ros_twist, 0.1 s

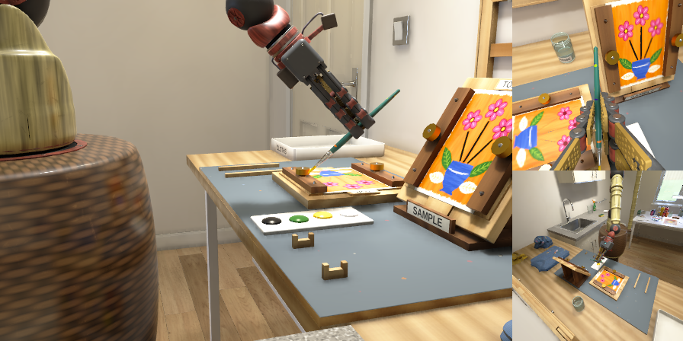R 591 -34 169, 58 -37 -73, -54 -84 -1, 8. Base. Camera -35 -666 270, 53 82 -21, 84 -54 -1

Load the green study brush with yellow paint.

twist: {linear: {x: 0.156, y: 0.182, z: 0.035}, angular: {x: -0.40, y: -0.83, z: 0.61}}
gripper: {position: 0.000}
cmd_vel: {linear: {x: 0.000, y: 0.000}, angular: {z: 0.00}}
